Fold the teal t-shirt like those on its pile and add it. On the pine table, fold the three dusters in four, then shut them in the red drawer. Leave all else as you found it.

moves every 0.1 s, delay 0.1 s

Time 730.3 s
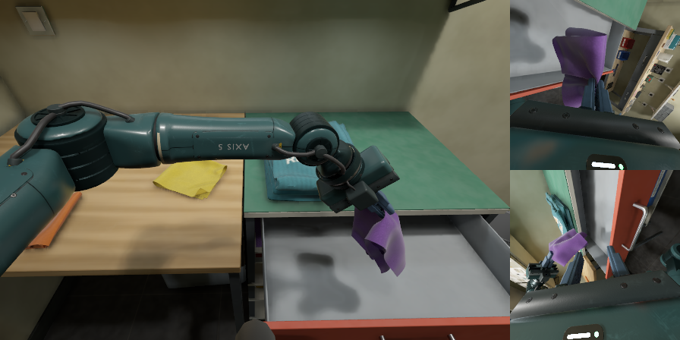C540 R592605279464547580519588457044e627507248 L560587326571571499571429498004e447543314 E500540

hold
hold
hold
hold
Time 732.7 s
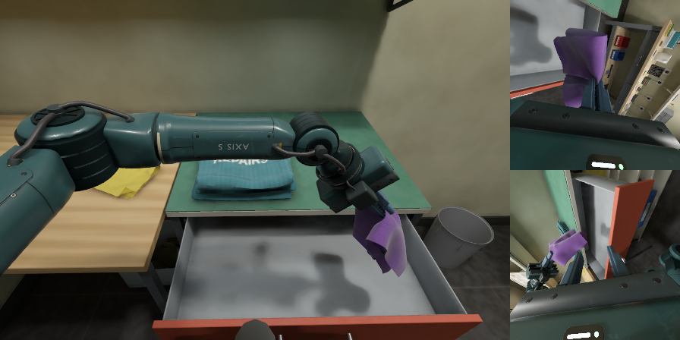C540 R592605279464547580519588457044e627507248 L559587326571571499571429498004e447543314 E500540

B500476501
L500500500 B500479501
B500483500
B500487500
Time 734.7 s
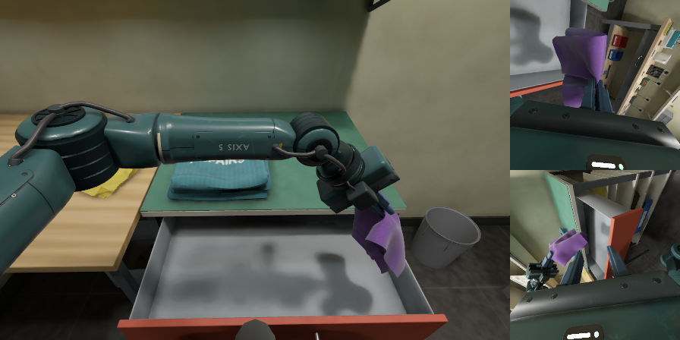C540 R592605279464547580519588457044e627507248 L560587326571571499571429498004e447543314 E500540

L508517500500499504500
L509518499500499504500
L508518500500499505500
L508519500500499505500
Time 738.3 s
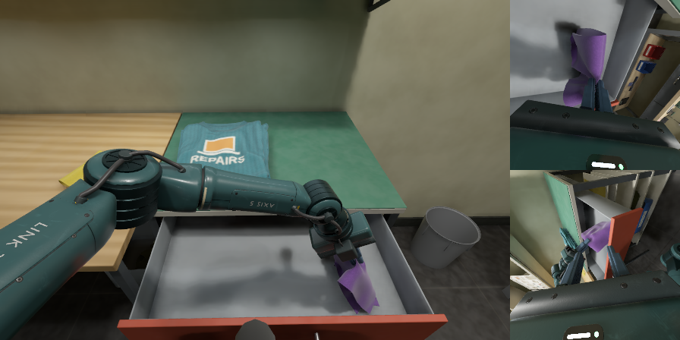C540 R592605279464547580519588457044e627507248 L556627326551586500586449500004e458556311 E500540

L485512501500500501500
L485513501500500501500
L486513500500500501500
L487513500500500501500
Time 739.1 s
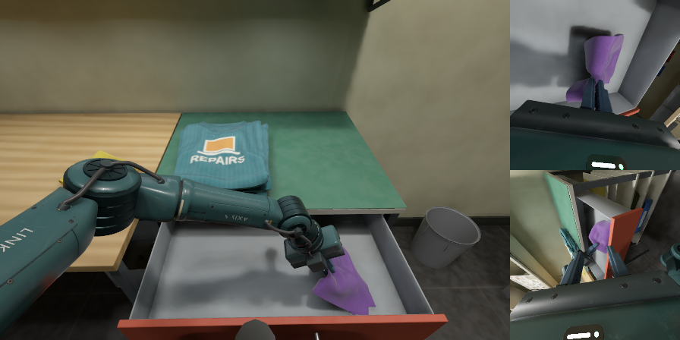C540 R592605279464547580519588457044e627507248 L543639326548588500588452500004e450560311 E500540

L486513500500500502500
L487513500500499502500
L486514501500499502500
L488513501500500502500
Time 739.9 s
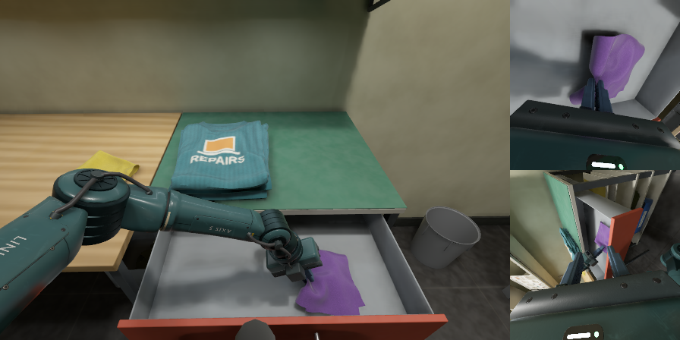C540 R592605279464547580519588457044e627507248 L533649326544590500590456500004e445564310 E500540

hold
L499501500
L498503500
L496505500
L494505501500500500510
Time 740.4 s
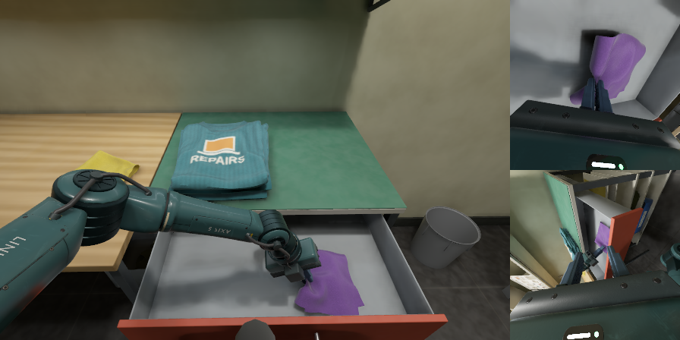C540 R592605279464547580519588457044e627507248 L532649326544590500590456500004e444564310 E500540

L496504500500500501504
L498502499
L499500500500500501497
L499499501500500501513
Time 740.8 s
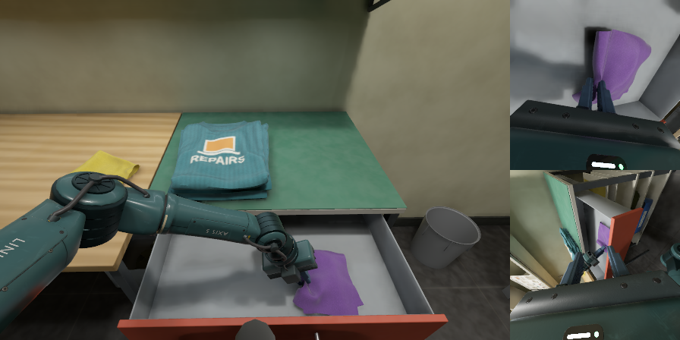C540 R592605279464547580519588457044e627507248 L531651326543590500590457500007e444565310 E500540

L500499500500500501500
L500499500500500502503e505494502
L499498500500500503500
L496496500500500503500
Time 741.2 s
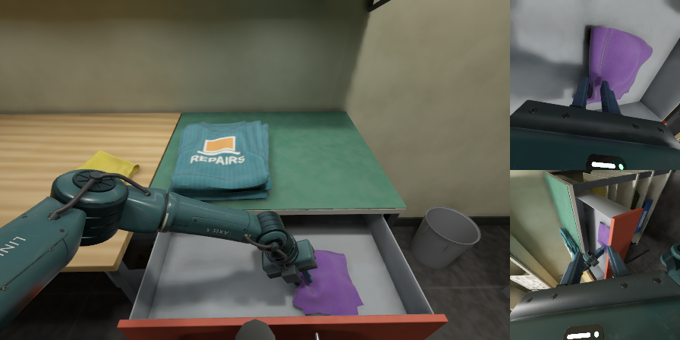C540 R592605279464547580519588457044e627507248 L530651326541591500591459500022e445564310 E500540

L493493499500500504500
L491490501500500504503
L489488500500500503500
L488487500
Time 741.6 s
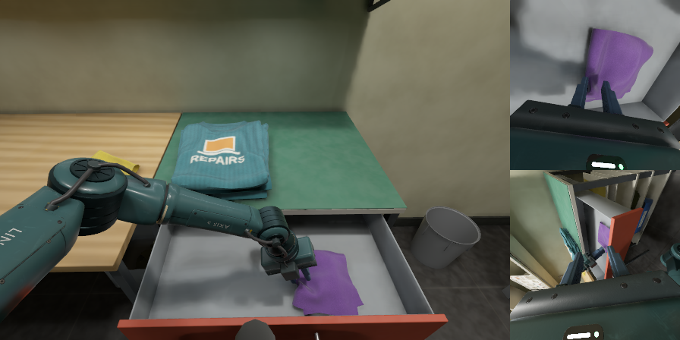C540 R592605279464547580519588457044e627507248 L528648326536593500593464500025e444560312 E500540

L486485500
L484483501500500500503
L482481500
L481480500500500499500
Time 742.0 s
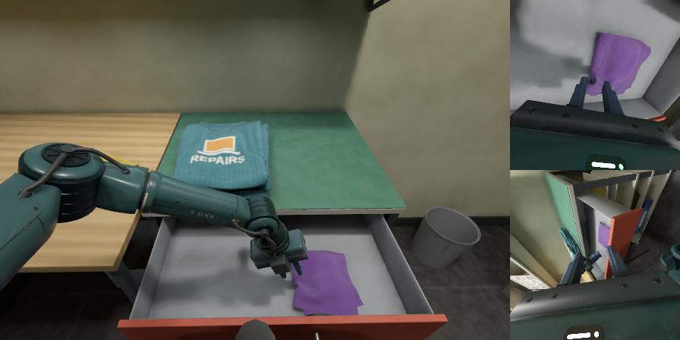C540 R592605279464547580519588457044e627507248 L521641327535594501594465500028e437554313 E500540

L478478500
L476476500499500499504
L474474501
L473473501500501499500
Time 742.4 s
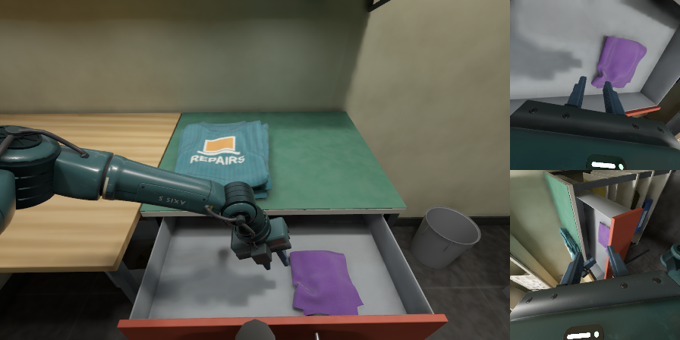C540 R592605279464547580519588457044e627507248 L512631327536593501593464500032e426547312 E500540

L479480500
L487488500
L494494501
hold
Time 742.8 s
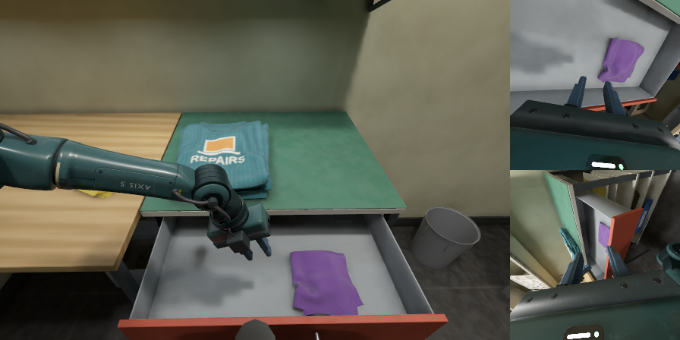C540 R592605279464547580519588457044e627507248 L502622327537593500593463500032e415542309 E500540

hold
hold
B500496500
B500490500
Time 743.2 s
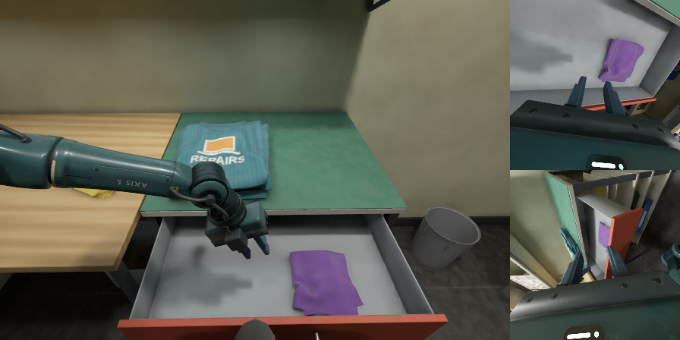C540 R592605279464547580519588457044e627507248 L502621327537593500593463500032e415542309 E500540

B500482500
B500476500
B499471500
B499469500
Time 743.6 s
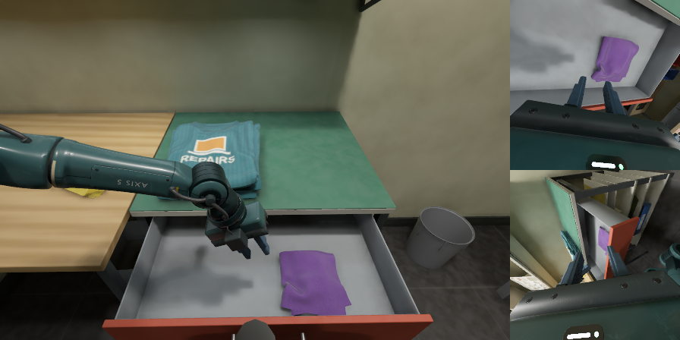C540 R592605279464547580519588457044e626507248 L502621327537593500593463500032e413542309 E500540

B500469500
B500470501
B500472501
B499478500
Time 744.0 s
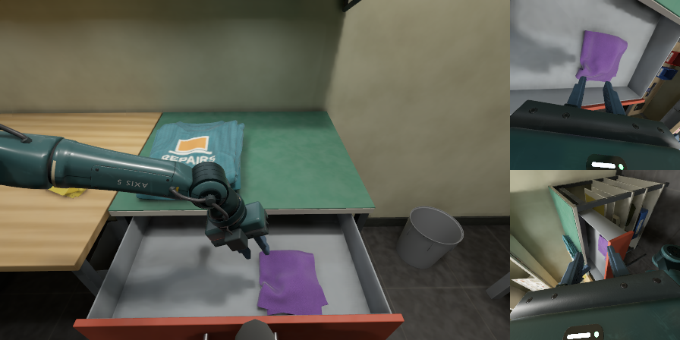C540 R592605279464547580519588457044e626507247 L502621327537593500593463500032e413542309 E500540

B499484500
B500491500
hold
hold
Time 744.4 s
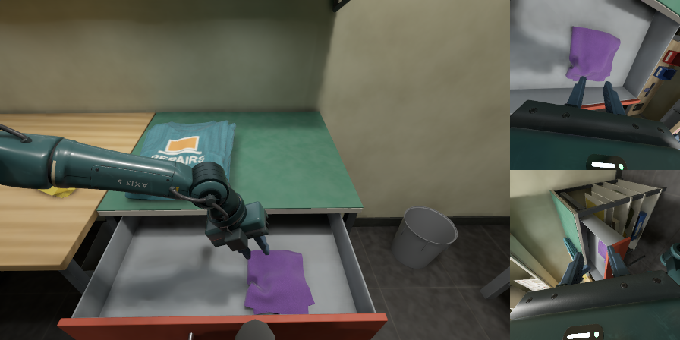C540 R592605279464547580519588457044e627507248 L502621327537593500593463500032e415542309 E500540

hold
hold
hold
L503501498499501501500
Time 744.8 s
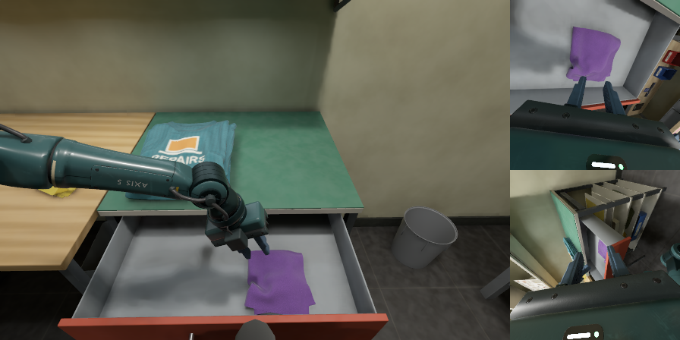C540 R592605279464547580519588457044e627507248 L502621327537593500593463500032e415542309 E500540

L507502496498501502500
L513504493497502505500
L517507490496503507503
L519509488495504507500
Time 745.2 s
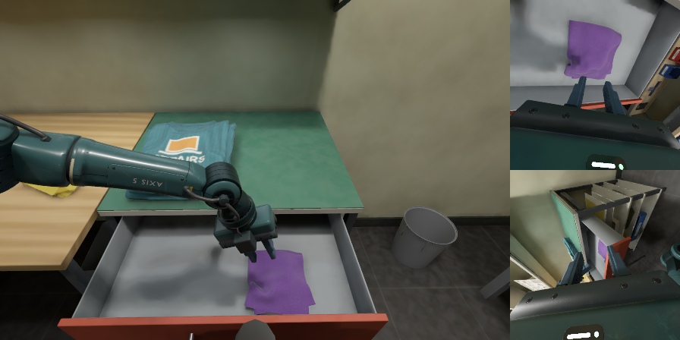C540 R592605279464547580519588457044e627507248 L506623324532595496595468498032e420542310 E500540

L519509489495504507500
L518510490495504508500
L516511490495504508500
L515512490495504507500
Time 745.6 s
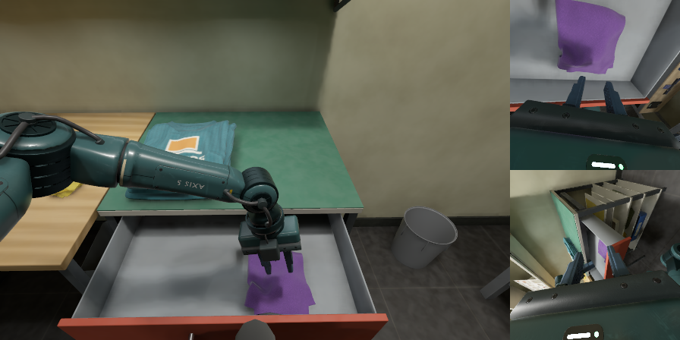C540 R592605279464547580519588457044e627507248 L514627320520597486598479495035e434545313 E500540

L515512490496504507500
L515513490496504507500
L514513491496503507500
L513515491497502506500
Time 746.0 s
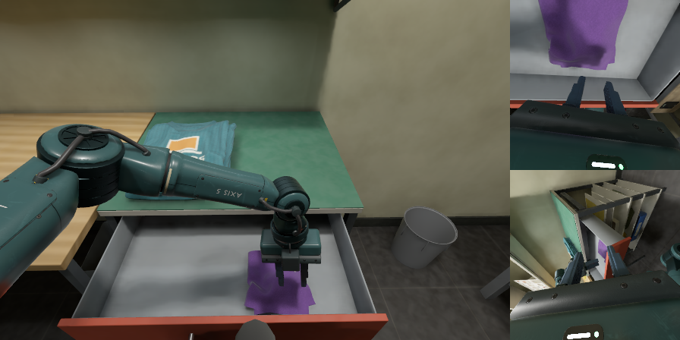C540 R592605279464547580519588457044e627507248 L521633315508597479599489490035e447549313 E500540

L512516492497502506500
L511518492497502506500
L510518493498502506500
L507514495499501505500
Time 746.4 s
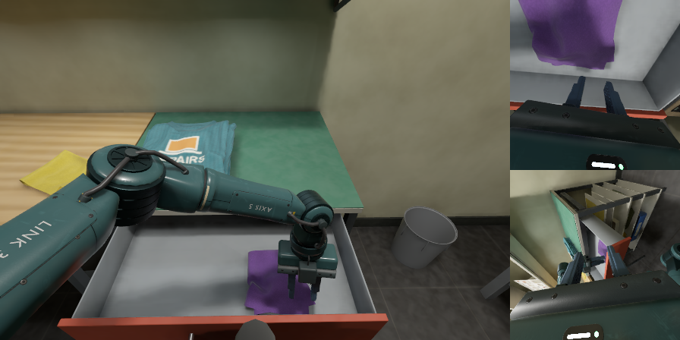C540 R592605279464547580519588457044e627507248 L526640312498596474599498487035e460555311 E500540

L505508497
L502504499500500501500
hold
hold
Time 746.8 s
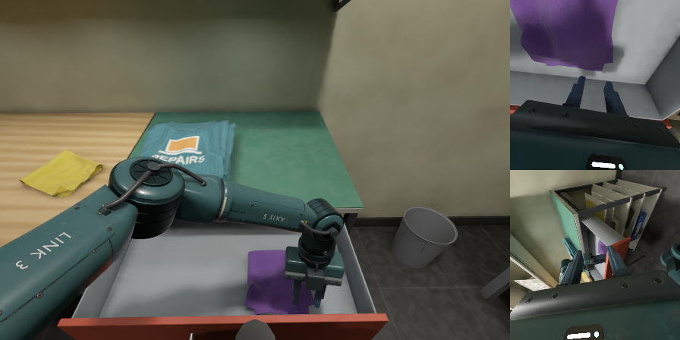C540 R592605279464547580519588457044e627507248 L528643311494596473599502486035e466558309 E500540

hold
hold
hold
L499500501
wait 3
L501503499
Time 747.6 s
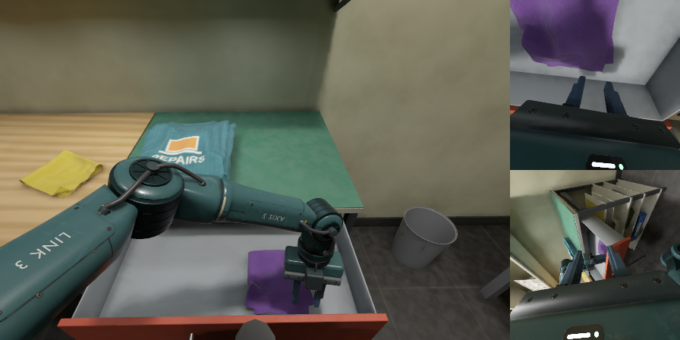C540 R592605279464547580519588457044e627507248 L528643311494596473599502486035e465558309 E500540

L501507499501500500500
L501511498502499499500
L502514497503499499500
L502515497503499499500
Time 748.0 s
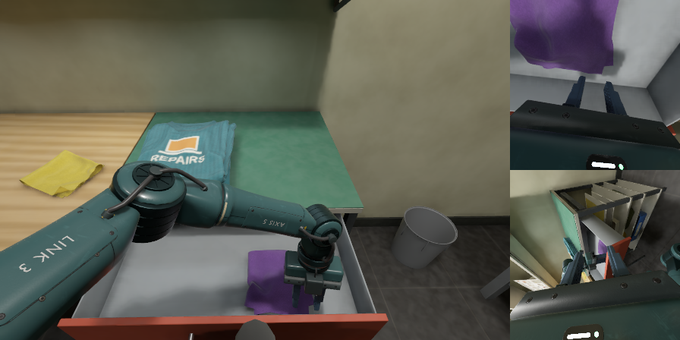C540 R592605279464547580519588457044e627507248 L528647310495597475599502487035e466560308 E500540

L502514498503498499500
L501512499
L501510500502499500500
L500509500
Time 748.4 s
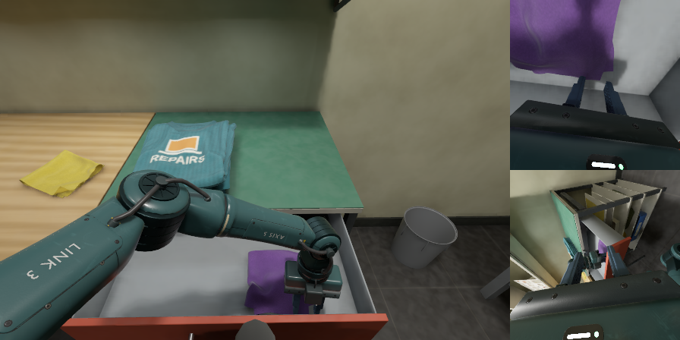C540 R592605279464547580519588457044e627507248 L529653309497598479599501489035e467562307 E500540

L500508499
L500506500
L500505500
L500506499e498508498
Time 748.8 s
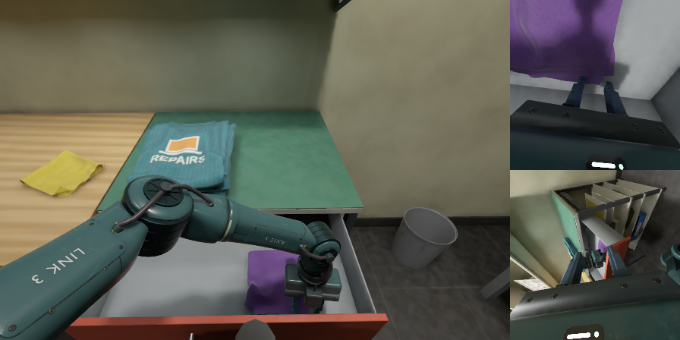C540 R592605279464547580519588457044e627507248 L529655310496598480599502490035e468564306 E500540

Le497510498
hold
L500506500
hold
hold
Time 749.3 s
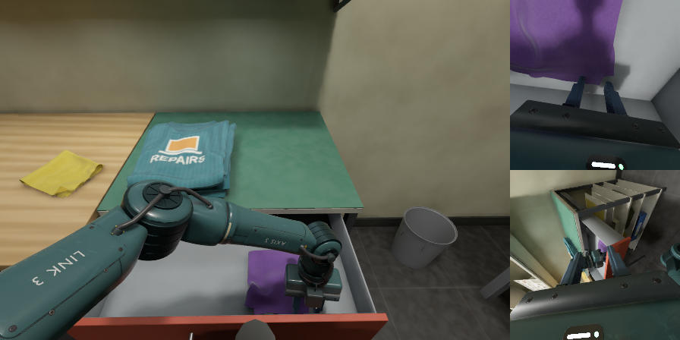C540 R592605279464547580519588457044e627507248 L529655310495598480599503490036e468566306 E500540

L500505499
L500503499
L500501500
L500499500
L500498502
L501499504
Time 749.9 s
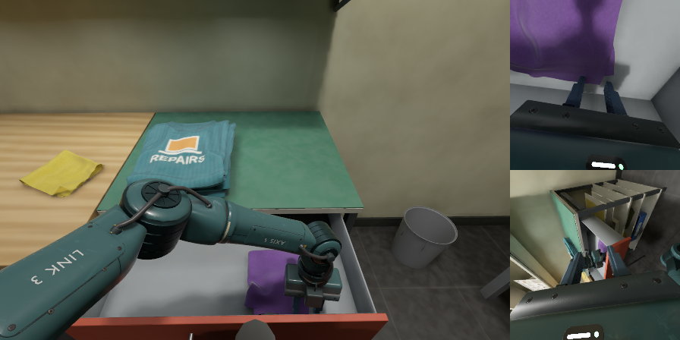C540 R592605279464547580519588457044e627507248 L529655309496598480599502489035e467565306 E500540

L501501504
L501502502
L500503501
L500503500
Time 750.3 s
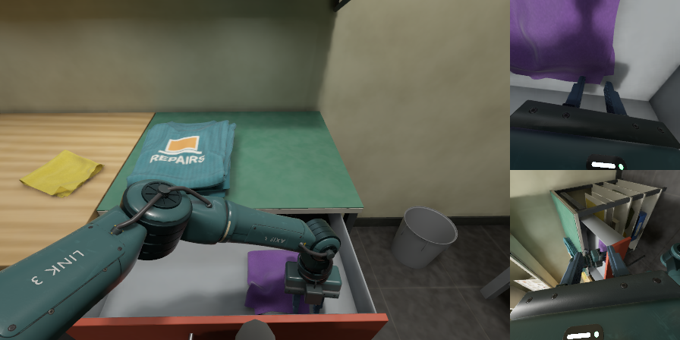C540 R592605279464547580519588457044e627507248 L529655311496598479599501489035e467566306 E500540

L500503500
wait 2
L499503500
hold
L499503500500500499494
L498503500
